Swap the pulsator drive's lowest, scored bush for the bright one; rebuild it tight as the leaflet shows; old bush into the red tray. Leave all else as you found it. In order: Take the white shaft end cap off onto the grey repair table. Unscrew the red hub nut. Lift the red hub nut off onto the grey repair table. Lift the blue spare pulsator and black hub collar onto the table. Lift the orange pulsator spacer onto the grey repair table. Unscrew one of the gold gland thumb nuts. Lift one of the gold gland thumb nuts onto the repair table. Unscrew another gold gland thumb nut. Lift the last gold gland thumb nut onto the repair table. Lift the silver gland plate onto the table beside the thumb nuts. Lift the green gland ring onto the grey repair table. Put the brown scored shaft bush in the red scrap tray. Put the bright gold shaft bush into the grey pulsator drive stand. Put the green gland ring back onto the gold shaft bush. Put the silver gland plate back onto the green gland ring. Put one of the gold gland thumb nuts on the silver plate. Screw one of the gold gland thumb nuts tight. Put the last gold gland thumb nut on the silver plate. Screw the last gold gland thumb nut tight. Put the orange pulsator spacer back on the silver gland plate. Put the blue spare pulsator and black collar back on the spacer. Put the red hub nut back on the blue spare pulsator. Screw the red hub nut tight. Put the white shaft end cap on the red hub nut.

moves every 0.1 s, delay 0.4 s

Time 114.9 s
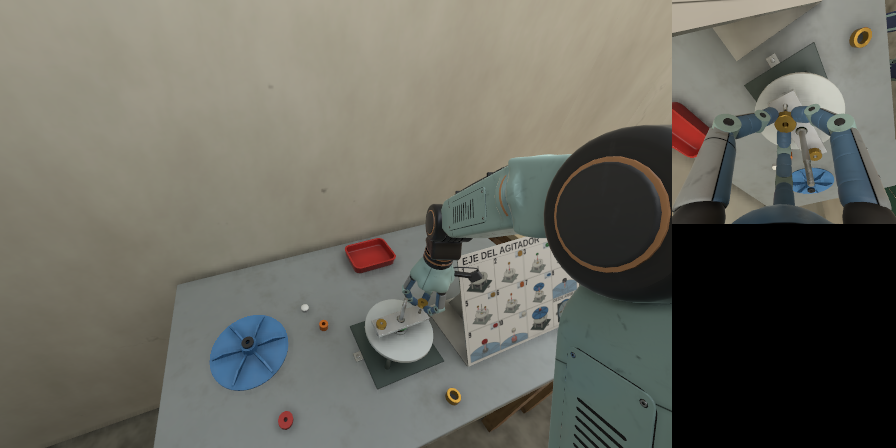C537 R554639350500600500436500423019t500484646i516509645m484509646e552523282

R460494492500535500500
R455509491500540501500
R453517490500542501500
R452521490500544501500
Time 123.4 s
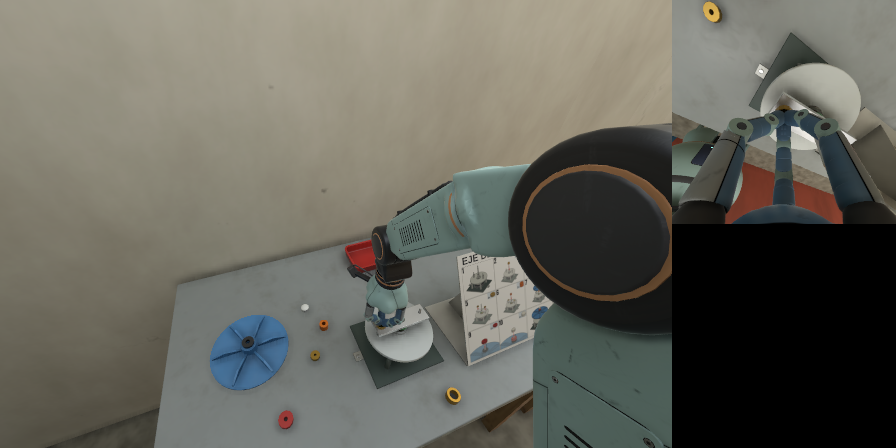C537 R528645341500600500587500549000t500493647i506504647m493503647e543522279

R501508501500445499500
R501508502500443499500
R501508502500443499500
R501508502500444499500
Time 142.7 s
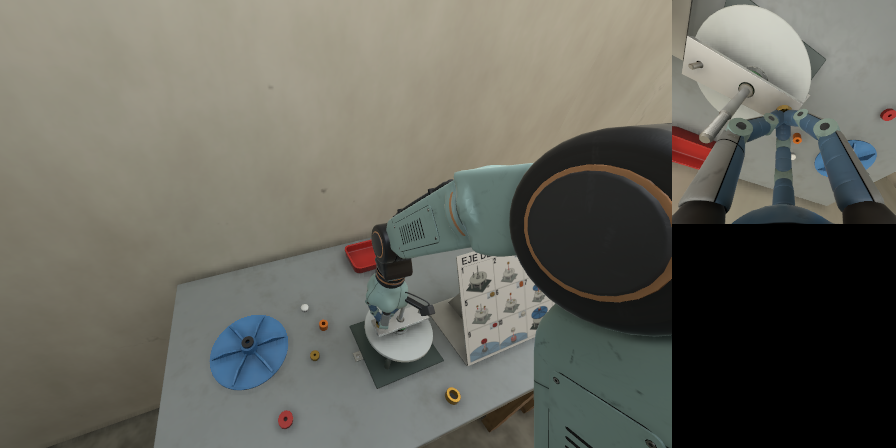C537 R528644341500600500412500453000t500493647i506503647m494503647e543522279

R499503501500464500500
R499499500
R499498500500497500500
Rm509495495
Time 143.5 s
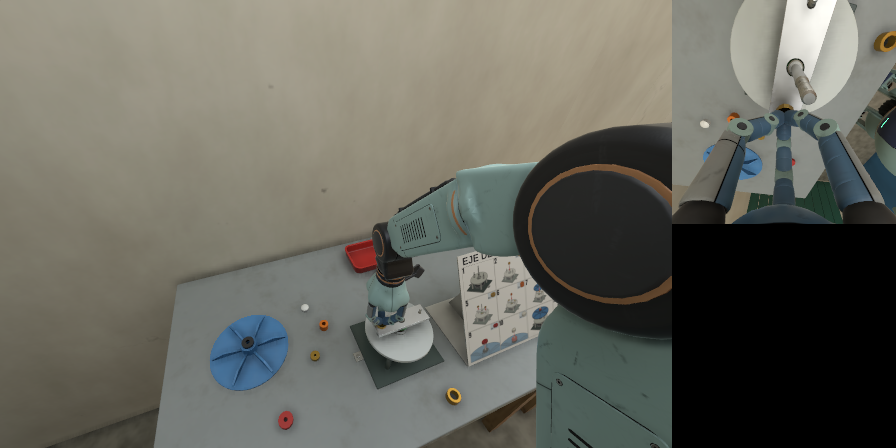C537 R528643341500600500503500400000t500493647i506504647m494503647e544522278

R501500500500559500500
R500501500500560501500t500505498i495497497m506497497
R500501500500561501500
R500500500500560500500
R500500500500559500500i495497497
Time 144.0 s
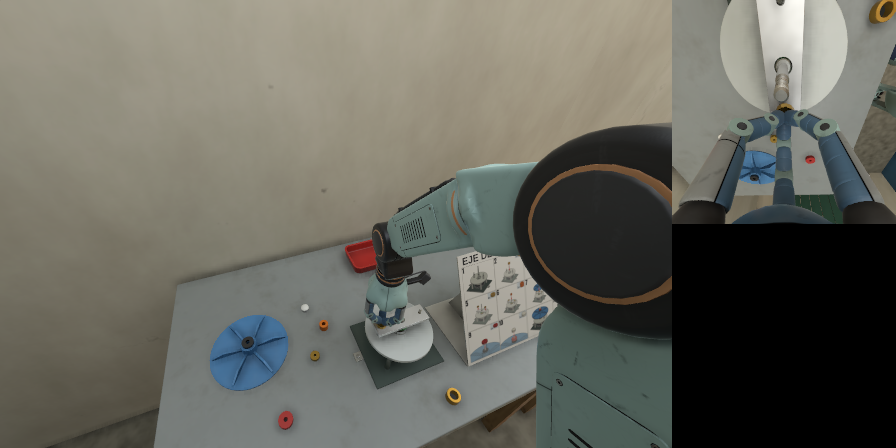C537 R528643341500600500468500405000t500493647i506504647m494503647e544522278

R500500500500560500500
R500500500500560501500m506497497
R500500500500560501500
R500500500500560501500t500504498
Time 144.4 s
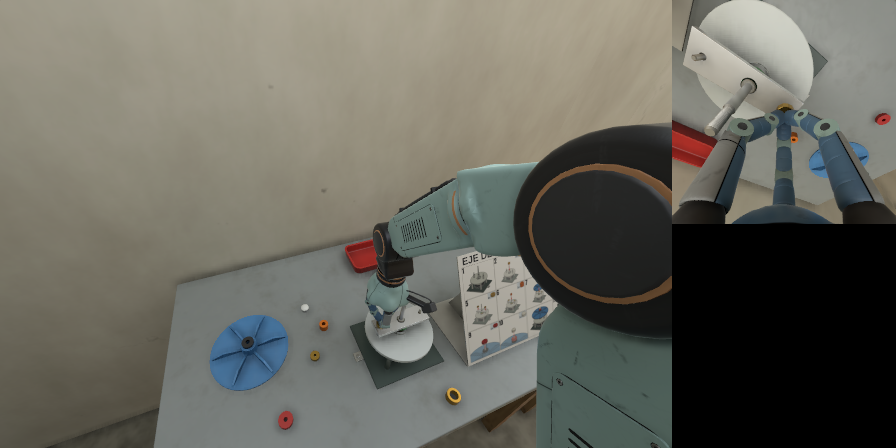C537 R528643341500600500406500467000t500493647i506504647m493504647e544522278

R500500500500560500500
R500500500500561500500
R500501500500560501500
R500501500500560501500
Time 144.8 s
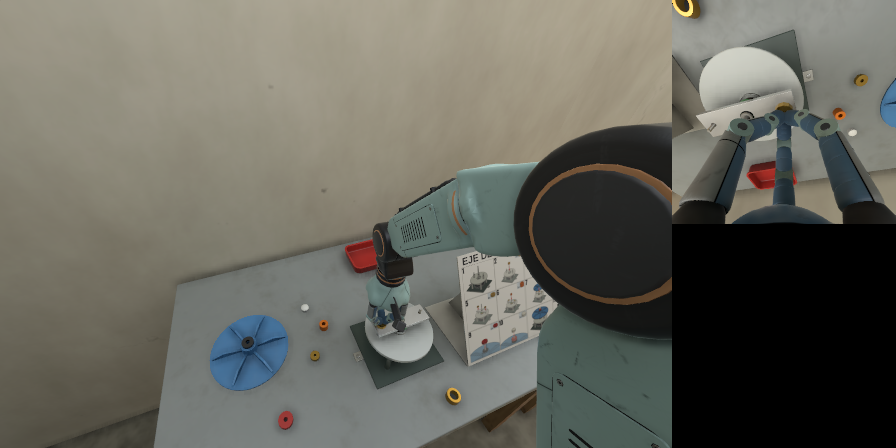C537 R528643341500600500415500553000t500493647i506504647m493504647e544522278

R500500500500560500500
R500500500500560500500t500504497m505498497
R500500500501559501500
R500500500501559501500
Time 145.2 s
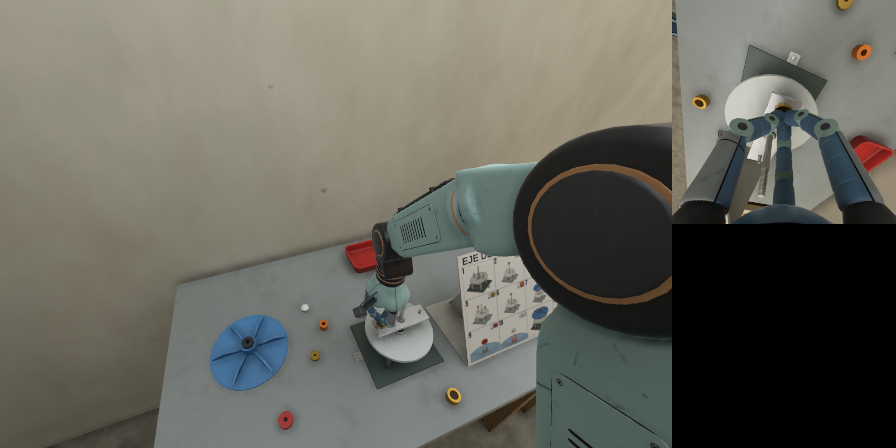C537 R528643341500600500489500599000t500493647i506504647m493504647e544522278

R500500499500560501500t500504498
R500500500500561500500
R500500500500560500500
R500500500500560501500
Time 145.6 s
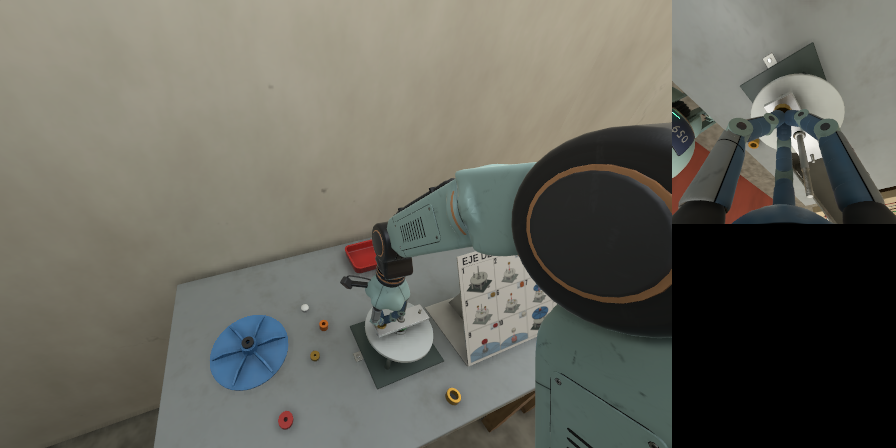C537 R528643341500600500571500571000t500493647i506504647m493504647e544522278

R500500500500560501500
R500500500500560500500
R500501500500551500500
R500505500500509500500
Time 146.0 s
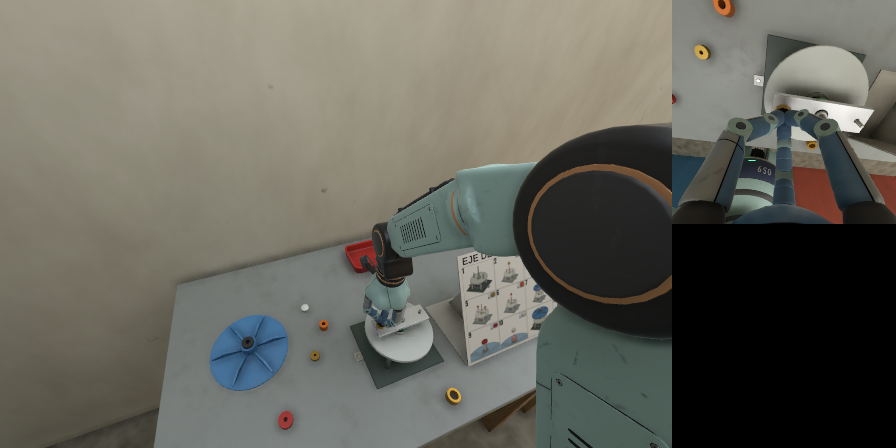C537 R528643341500600500599500488000t500493647i506504647m493504647e544522278

R500508500500466500500
R500508500500445499500
R500508500500440499500t500507497i493495496m508496496
R500507500500438499500
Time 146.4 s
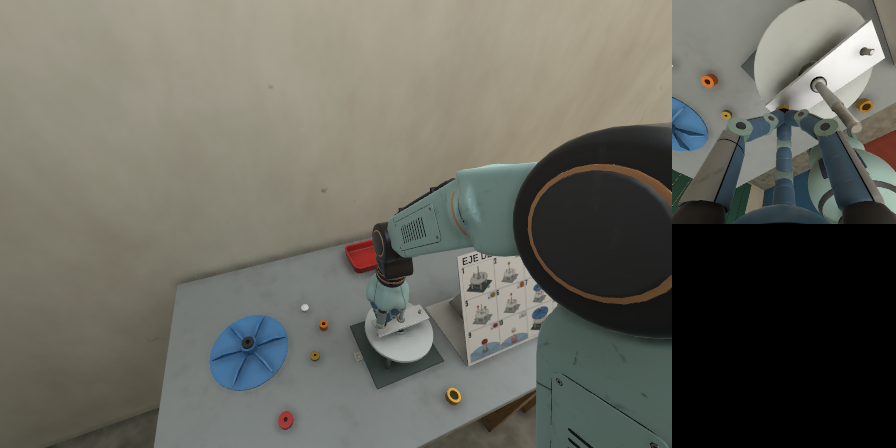C537 R528643341500600500557500418000t500493647i506504647m493504647e544522278

R501507500499438499500m509496496
R501508500499439499500
R501508500499439499500m509495496
R501508501500439499500t500507497
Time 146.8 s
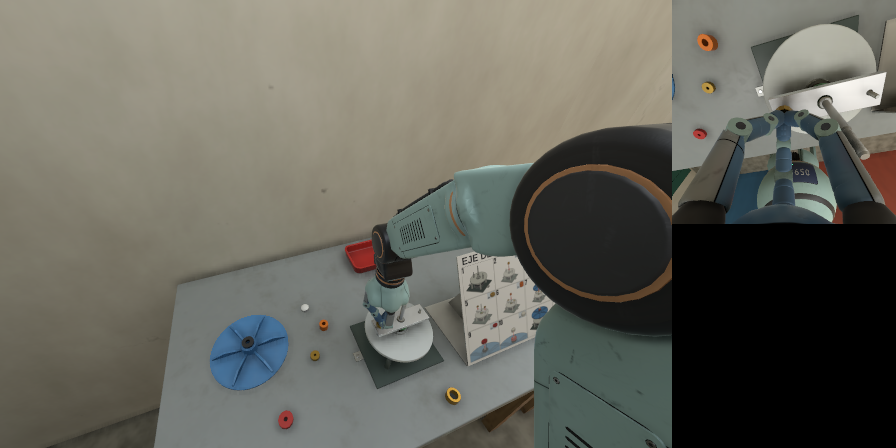C537 R528644341500600500595500470000t500493647i506504647m493503646e544522279

R501508501500439499500
R501508501500439499500
R501508501499438499500
R501508501500439499500
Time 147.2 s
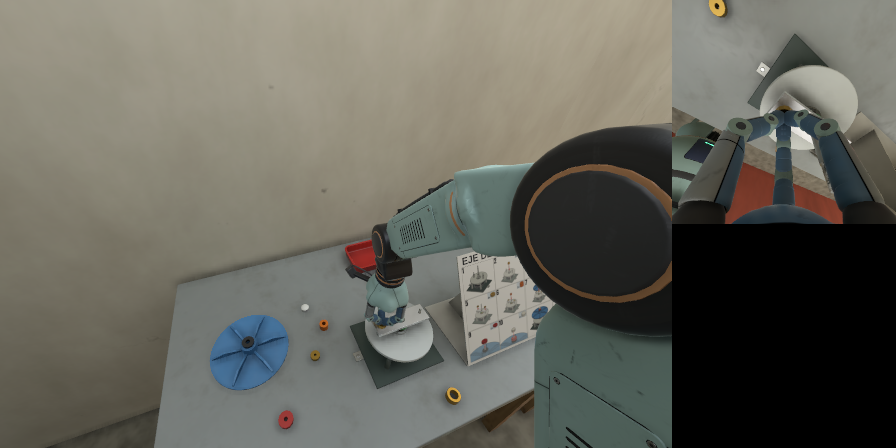C537 R528644341500600500583500556000t500493647i506504647m493503647e544522279

R501508502500438499500
R501508502500438499500
R501508502500439499500
R501508502500439500500
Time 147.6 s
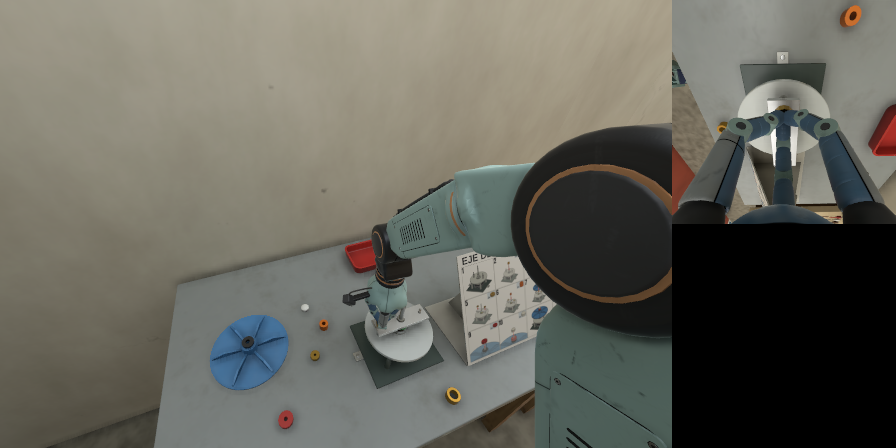C537 R528644341500600500508500600000t500493647i506504647m493503647e544522279

R500508502500439500500
R500508502500438499500
R500508502500438499500
R500508502500439499500
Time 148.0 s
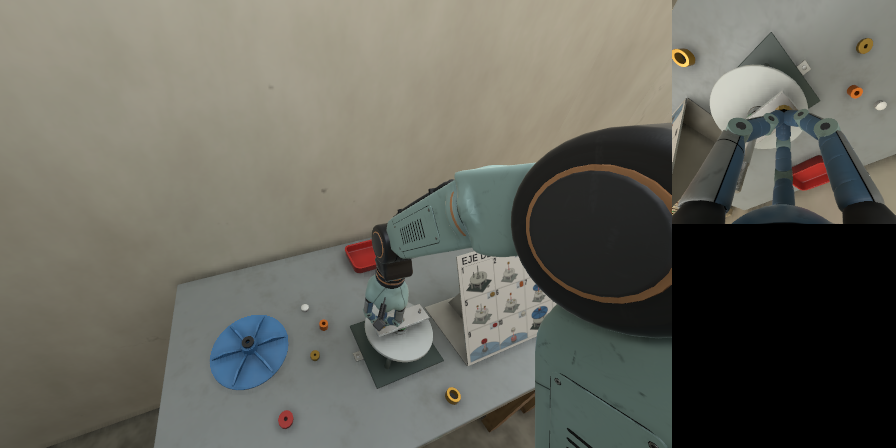C537 R528644341500600500427500568000t500493647i506503647m494503647e544522279

R500508502500440499500
R499508501500439499500t500507497i492495496
R499508501500438499500
R500508501500439500500
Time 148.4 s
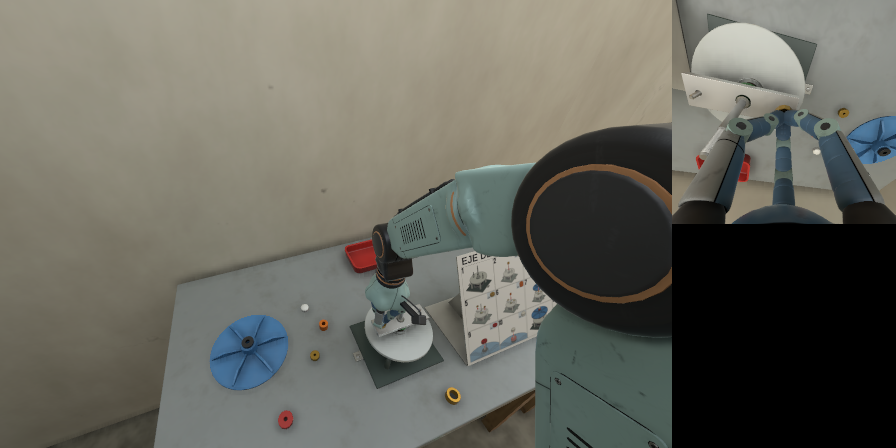C537 R528644341500600500401500484000t500493647i506504647m494503647e544522279

R500507501499442500500
R500503500500464499500
R500499500500486499500
R500498500
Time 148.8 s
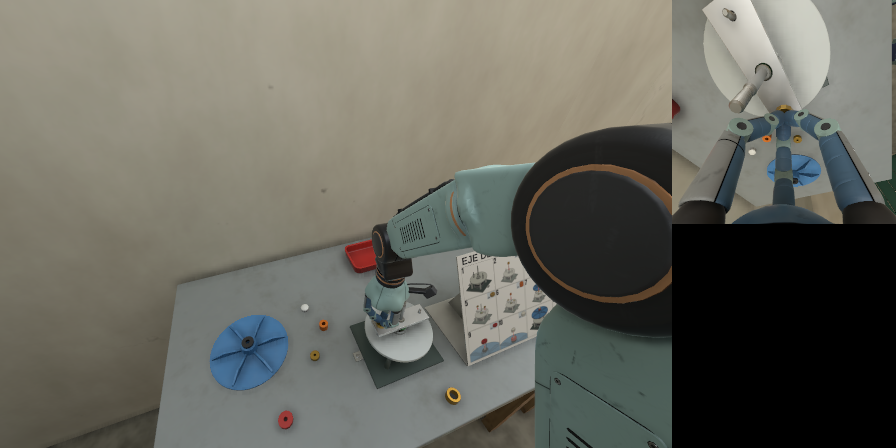C537 R528644341500600500450500413000t500493647i506504647m494503647e543522279

hold
Rm509495495
hold
hold
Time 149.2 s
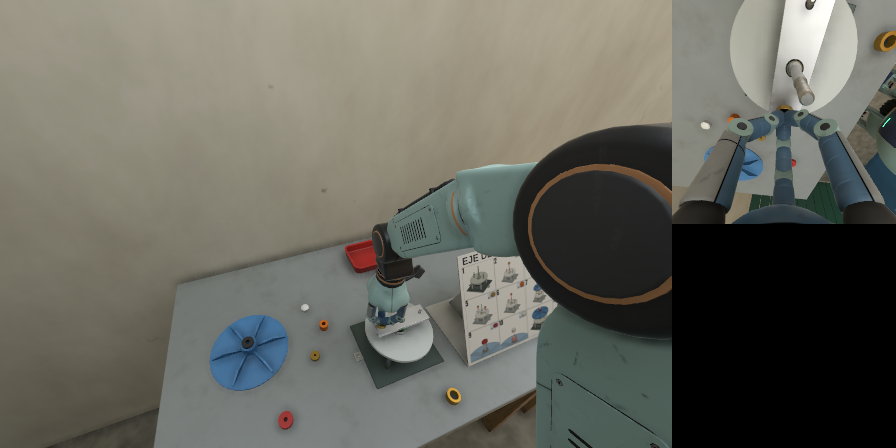C537 R528643341500600500502500400000t500493647i506504647m494503647e544522278

Rt500501498i498498497m503499497
Rt500490499i508504499m493505499
Rt500483500i515508500m486509500
Rt500484500m486509500
hold
Ri505503500
hold
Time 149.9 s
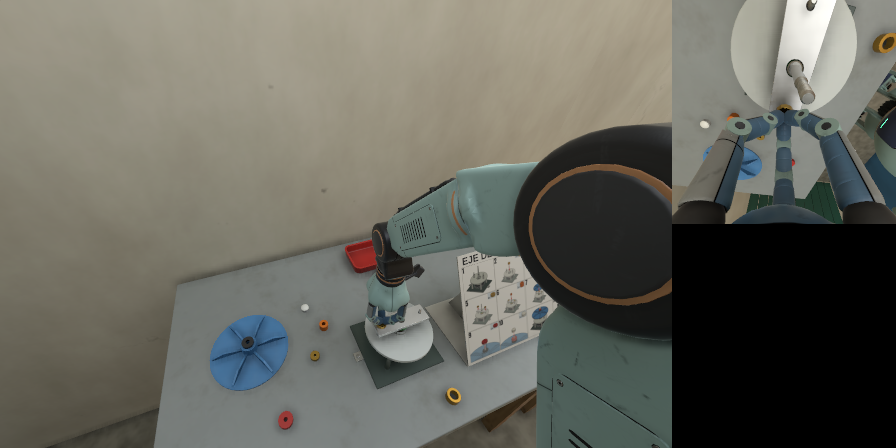C537 R528643341500600500503500400002t500491646i507504646m493504646e544522278

R500501500i501501500
R500505500
R499510500
R499509500
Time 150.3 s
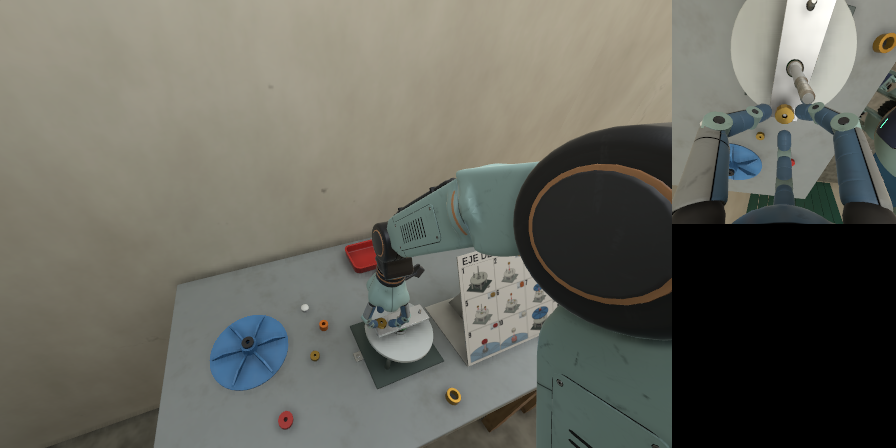C537 R528643341500600500503500400033t500475646i521512647m479512646e544522278

R500507500
hold
R500502499
hold
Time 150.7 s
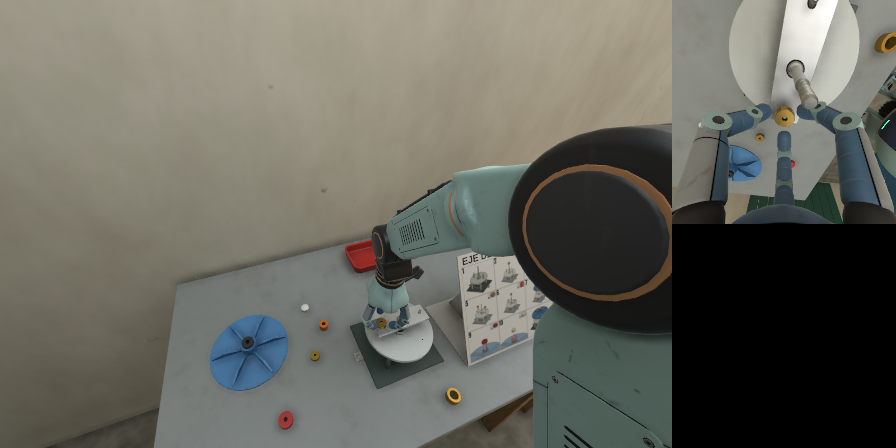C537 R528645341500600500503500400034t500475646i522513647m479513646e543522279

R500501500
hold
hold
hold
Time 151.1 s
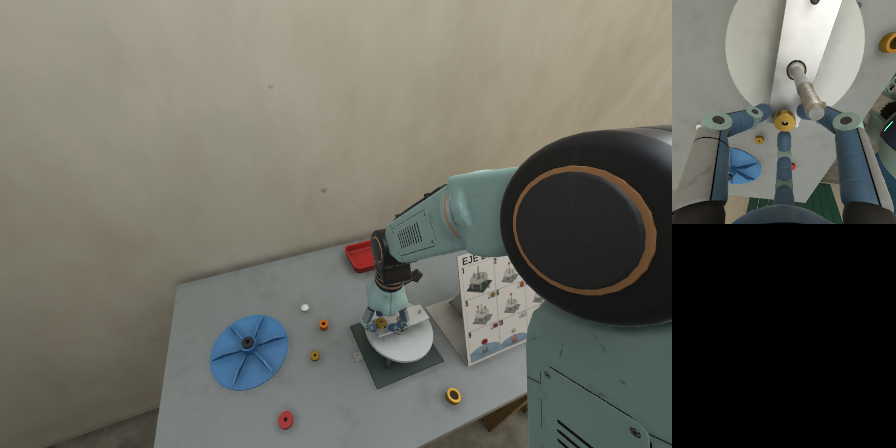C537 R528647340500600500503500400034t500475646i522513647m479513646e543523281

Rt500504500i495497500m503498500
hold
Rt500504500m503498500
Rt500504500i495497499m504498500
Rt500504500i498498499m504498500
Rt500504500i500500499m504498500
Rt500504500m499500500
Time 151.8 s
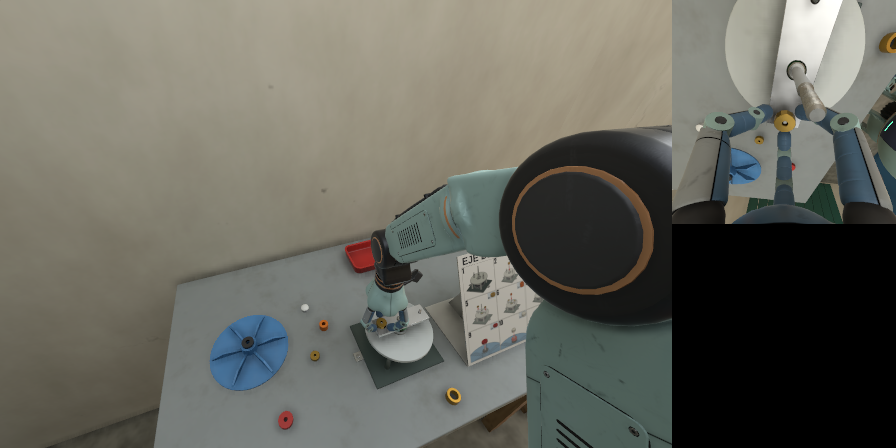C537 R528647341500600500503500400029t500478646i519511647m480512646e543523281

Rt500504498i492496497m506496497
Rt500508496i485492494m512492494
Ri487492494
R500499500t500509496i486492493m513492493
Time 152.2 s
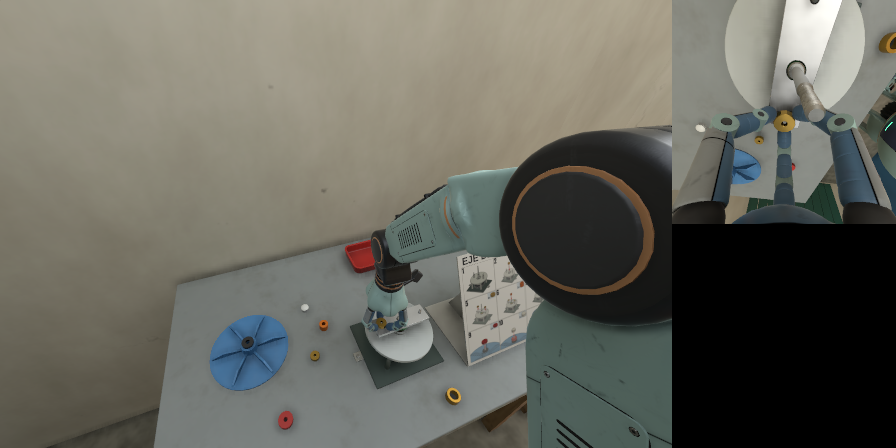C537 R528647341500600500503500400023t500482647i518510647m483510647e543523281

Rm513493493
R500498500
R499498500
R499498500
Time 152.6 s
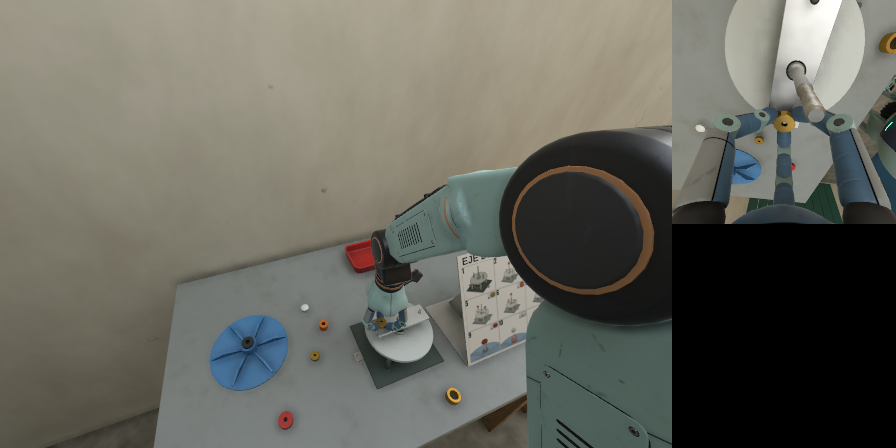C537 R528647341500600500503500400020t500483646i516509646m484509646e543523281

R500498500
R500497500t500510495i485492492m515492492
R500497500
Rt500509495i487493493m513493493
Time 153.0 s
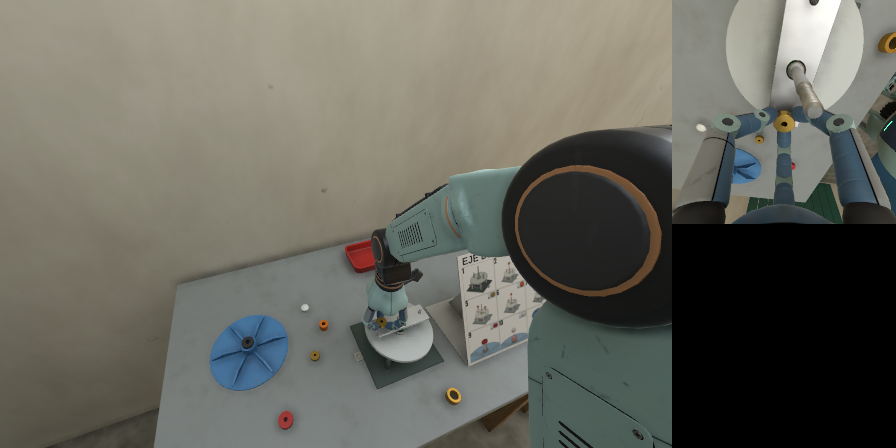C537 R528646340500600500503500400020t500483646i516509646m484509646e543523280

Rt500509496
hold
hold
R500489500
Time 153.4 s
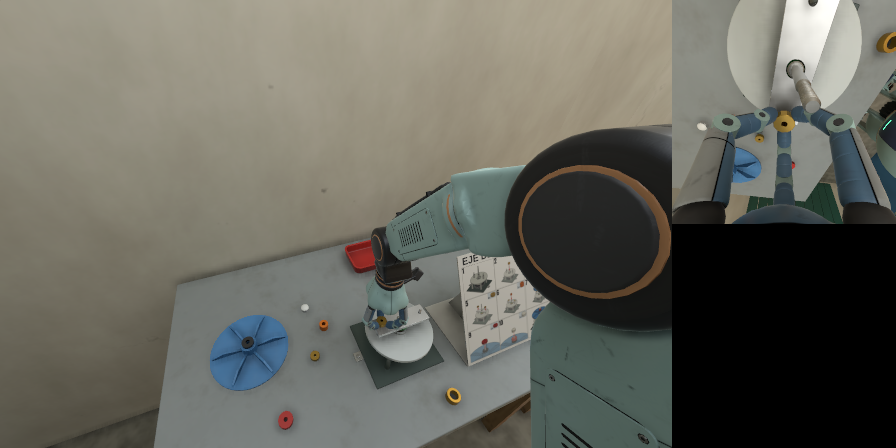C537 R528645340500600500503500400020t500483646i516509646m484509646e543522280

R499479499500501500500
R495476496500506500500
R490481492500513500500
R481493485500522501500
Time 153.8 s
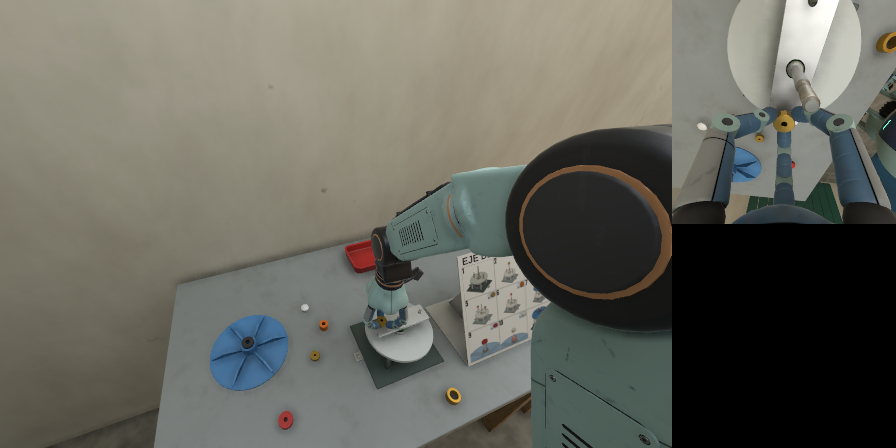C537 R528645340500600500503500400020t500483646i516509646m484509646e543522280

R474509479500531501500
R468519475500538501500t500511495i485492493m515493493
R465524473500542501500t500512494i483491491m517492491
R464526472499543501500t500514493i482490490m518490490
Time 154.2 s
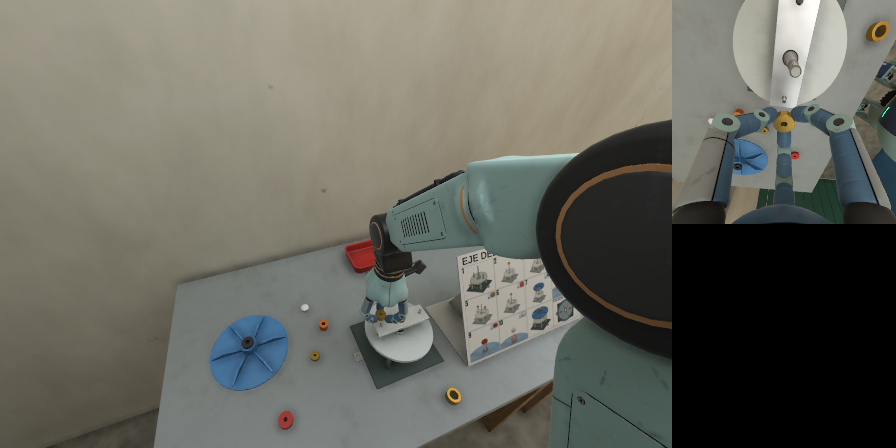C537 R525636339500600500493500400020t500483646i516509646m484509646e544519273

R465527472499542501500
R468531474500539501500
R472535477500535501500
R478541483500527501500
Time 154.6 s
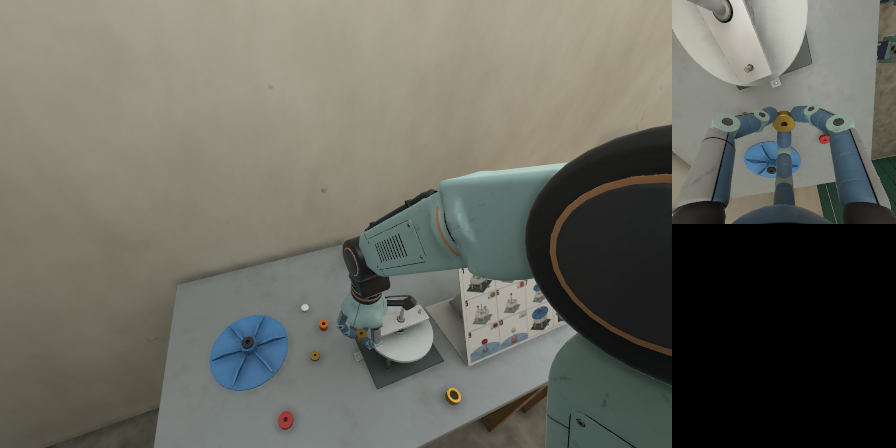C537 R513643328500600501443501418019t500483646i516509646m484510646e540519272

R484544488499519501500
R491540493499511501500
R497532497500505501500
R500523499
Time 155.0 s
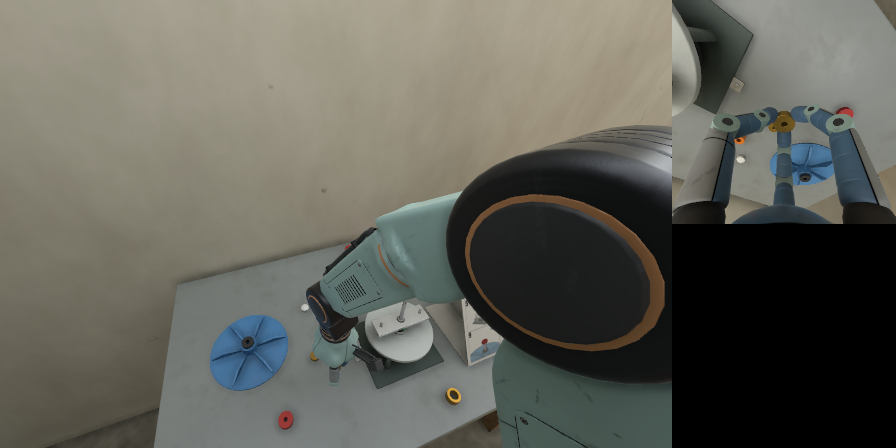C537 R499657317501600500407501463019t500483646i516509646m484509646e531523277

R500514500
R500507500t500511495i484492492m516492492
R500503500t500508496i487493494m513494494
hold
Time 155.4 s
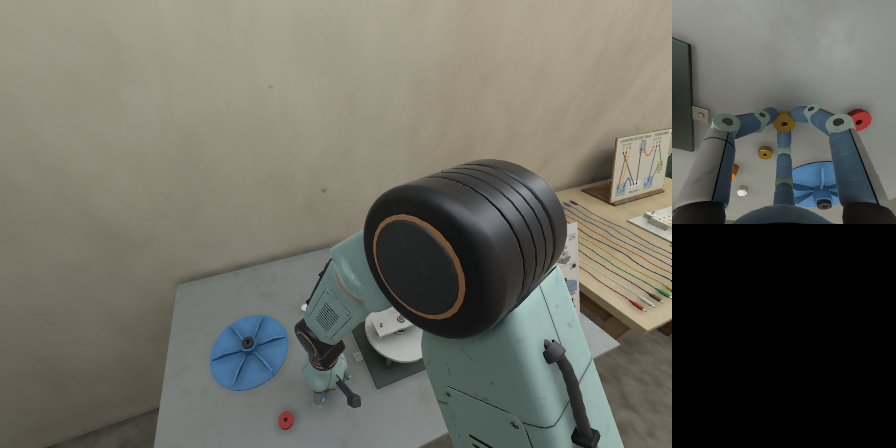C537 R494674313500600500402500481019t500483646i516509646m484509646e521532286

Rm513493493
Rt500509496
hold
hold
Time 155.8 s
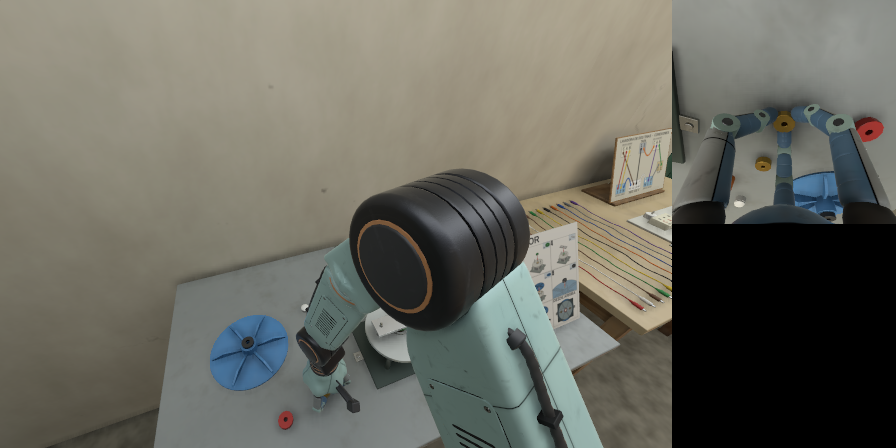C537 R494678313500600500402500481019t500483646i516509646m484510646e519535289

Rt500505498i493496497m507497497
Rt500499500i500499500m501500500
Rt500498500i502501500m498501500
Rt500496500i504502500m497502500
Rt500490500i510506500m491505500
Rt500477500i522513500m480512500
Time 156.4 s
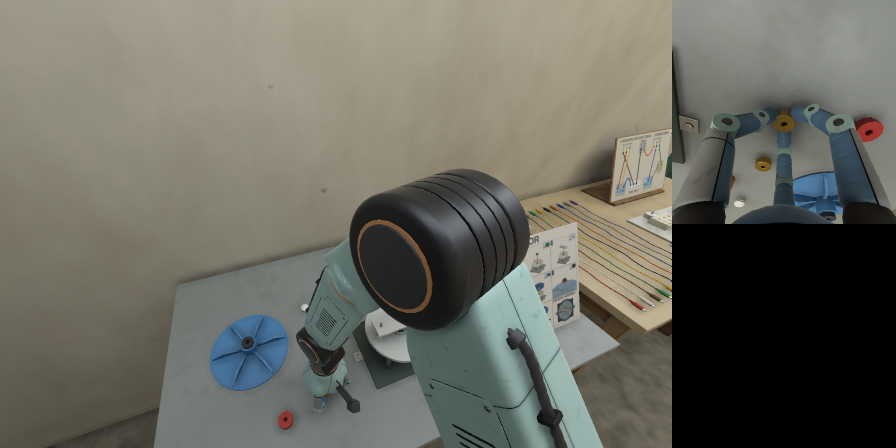C537 R494678313500600500402500481020t500483646i516509646m484510646e519535289

Rt500478500i527516499m480511500
Rt500485500i525515498m482510499
Ri517510497m491505499
Ri501501500m498501500
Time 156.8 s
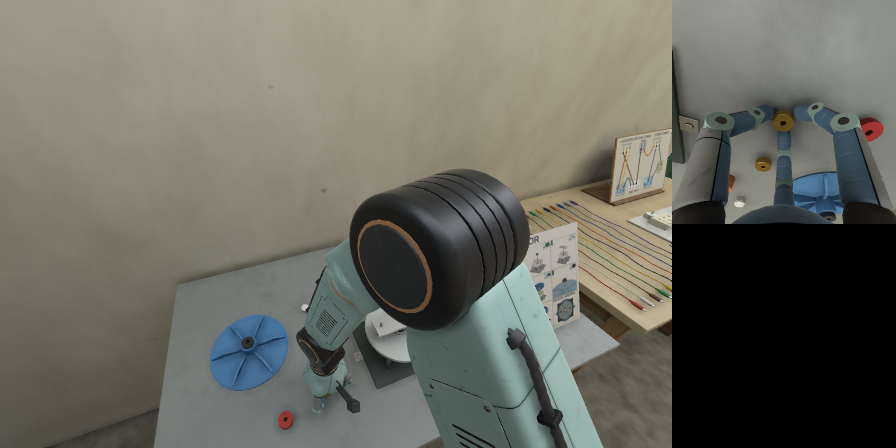C537 R494678313500600500402500481035t500474646i522512646m478513646e519535289

Ri493496501
Ri491495502
R500494500m501499500
R500485500i497498501m501499500
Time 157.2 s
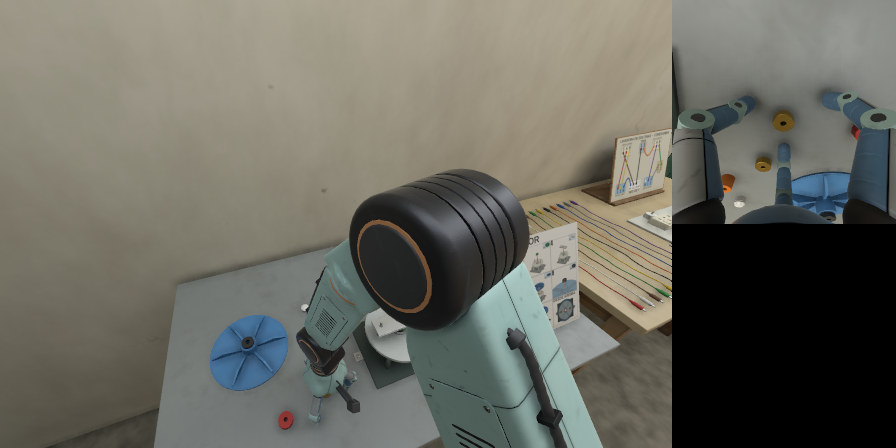C537 R494678313500600500402500481083t500455646i548528644m459524646e519535289

R502473501500501500500
R504461503500503500500
R509455507500508500500
R516455512500514500500
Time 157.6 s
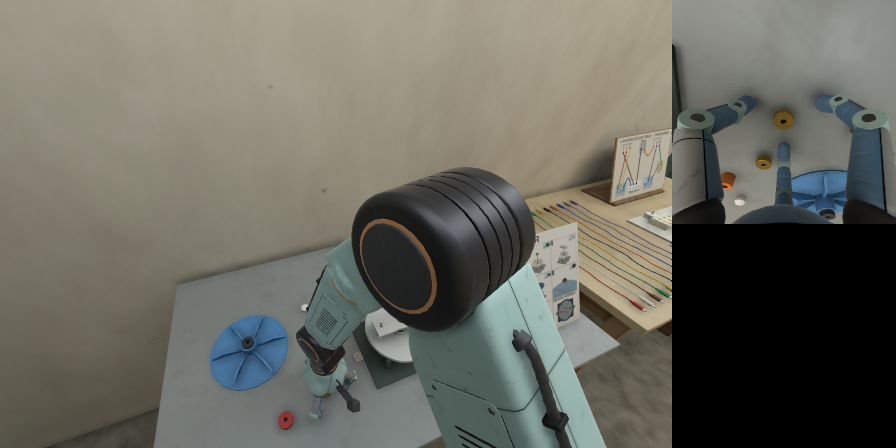C537 R495676313500600500402500481075t500455646i540523646m460523646e520534288

R524459518500521500500
R532467523499527500500
R536474527499531500500
R538478529500534499500
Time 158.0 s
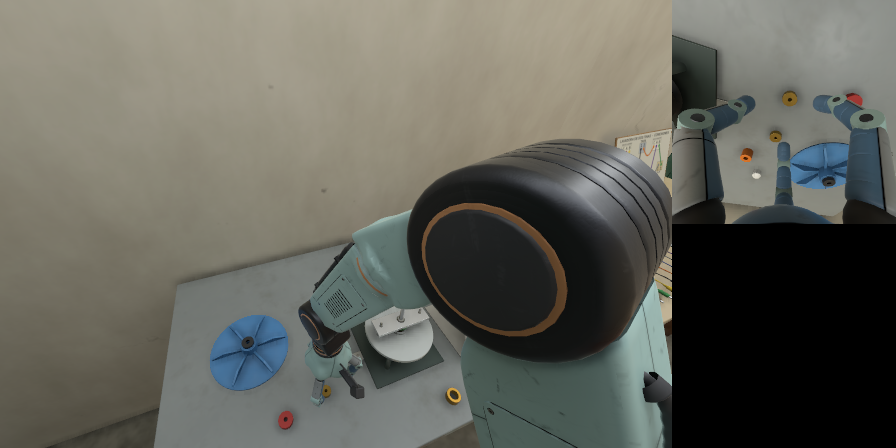C537 R497659316500600500401500490074t500455646i539523647m461522646e528526280

R539479529500535499500
R539479528500534499500
R539479528500533499500
R538480528500533499500
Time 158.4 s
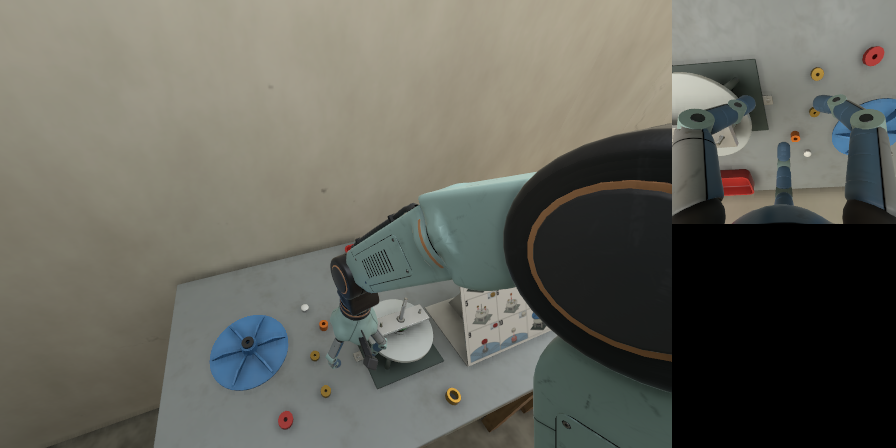C537 R511645326499600500405499531074t500455646i539523647m461522646e538520273

R535485527500531499500
R530492523501527499500
R522506516501520500500
R513523509500512500500
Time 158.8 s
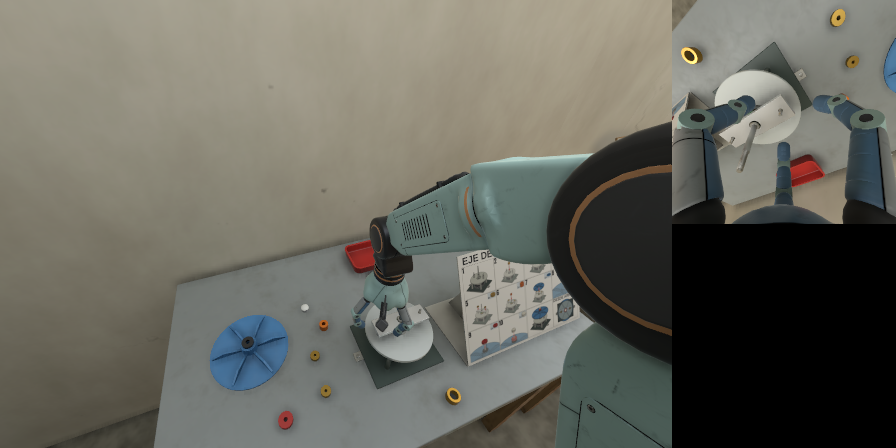C537 R528636338499600500433500574074t500455646i539523647m461522646e544519272

R506533505500505499500
R501535502
R500529500
R500519500
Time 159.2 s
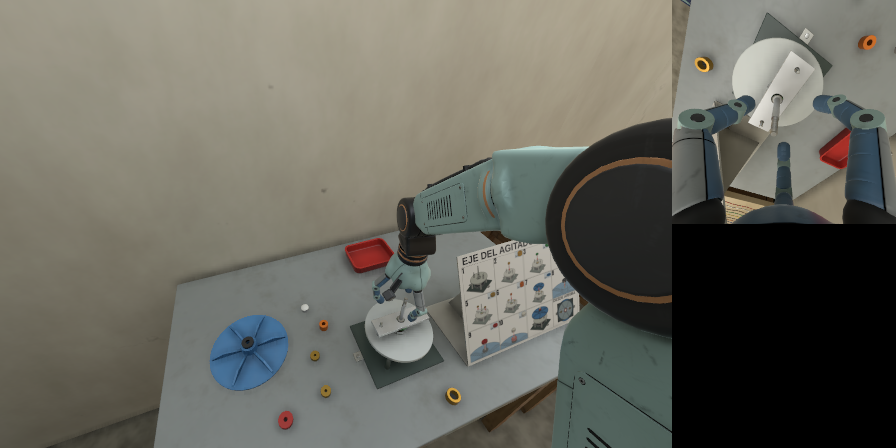C537 R539636347499600500463500593074t500455646i539523647m461522646e547520277

R500510500
hold
R500501500
hold
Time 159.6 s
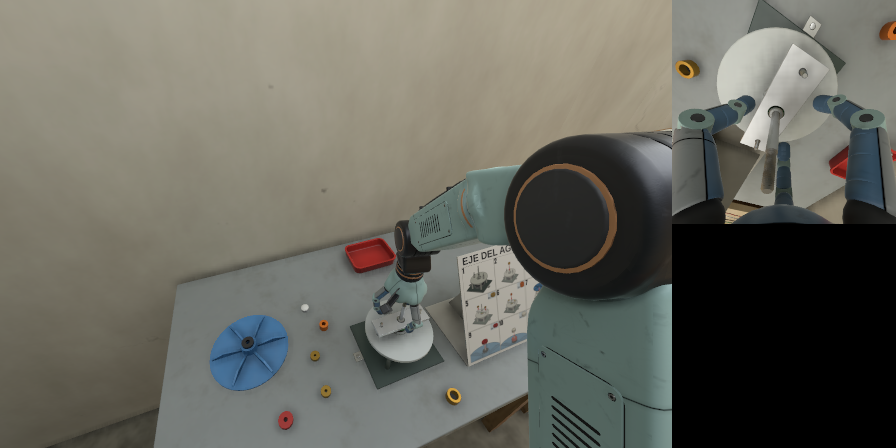C537 R540649348500600499466501594074t500455646i539523647m461522646e547525285

hold
hold
Rt500513500i489493500m512494500
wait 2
Rt500512499i493496499m505496500
Rt500517498i491493499m505494500
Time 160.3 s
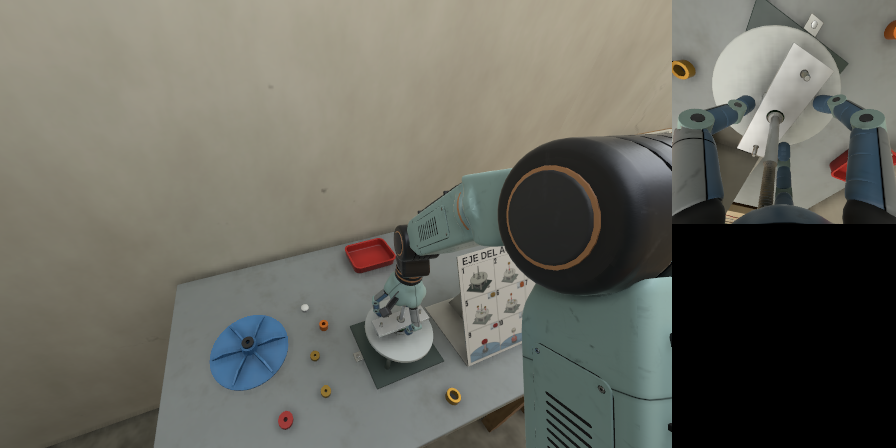C537 R540651348500600500465500594074t500455646i539523647m461522646e547526287

Rt500521496i490491498m506492499
Rt500524493i490489497m507490498
Rt500527490i492486496m508488497
Rt500529487i494484495m508486496
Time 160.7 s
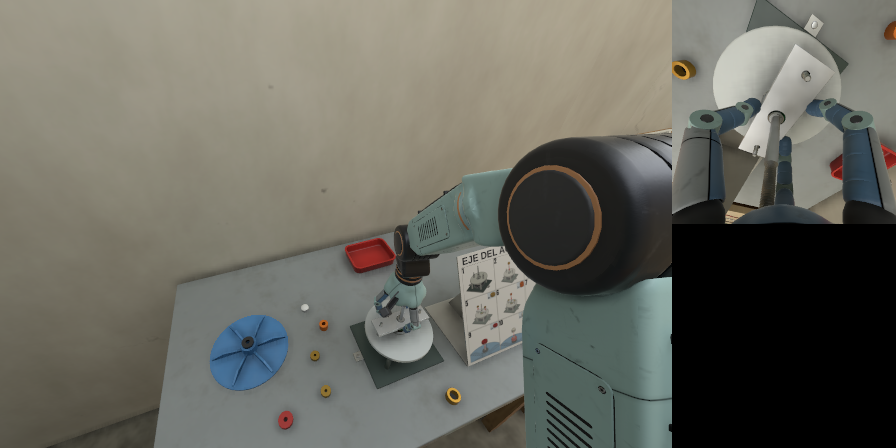C537 R540651348500600500465500594056t500463648i530519647m471518647e547526287

R499501501
hold
hold
R499496502t500506499i503495500m500496499
R499492501t500508498i505493499m501494497
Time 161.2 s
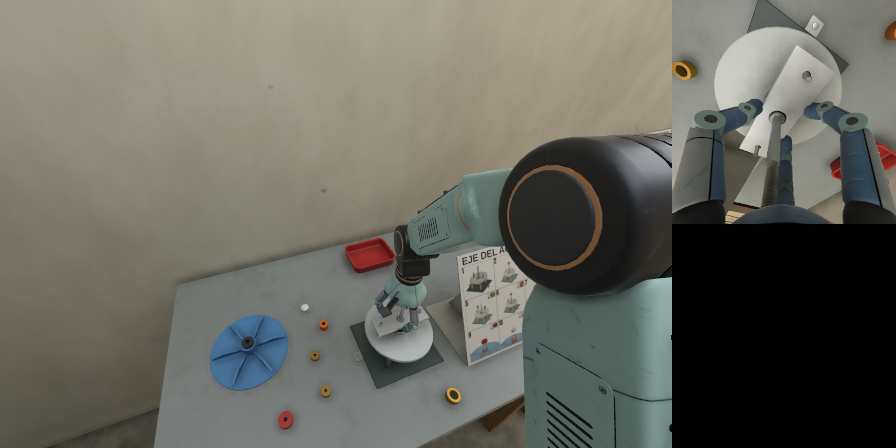C537 R540651348500600500465500594051t500465648i526519647m472518647e547526287

R499492501t500512497i506490498m501492496
R500495501t500517495i505488498m502490496
Rt500521493i504487498m502488497
Rt500526492i502486499m502487499
hold
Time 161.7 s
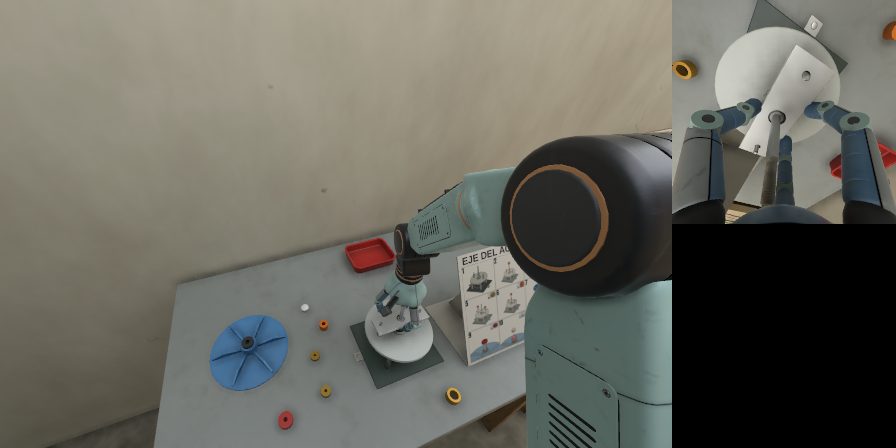C537 R540649348500600500465500594053t500463648i528519647m472518647e547526286

hold
R500489500
R500476500t500509498i497498500m500498501
R500463500t500513496i495498499m500496500
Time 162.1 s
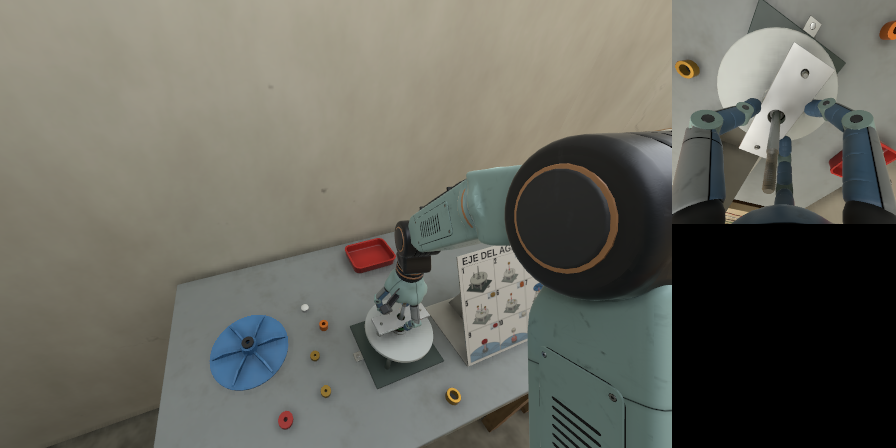C537 R540648348500600500466500594053t500463648i530517646m472517645e547525285

R500454500t500517495i493496499m500494500
R500451499t500520494i494492498m501490499
R498452499500499500500t500522493i495488497m502487498
R492463496500494500500t500523492i497483496m504484496
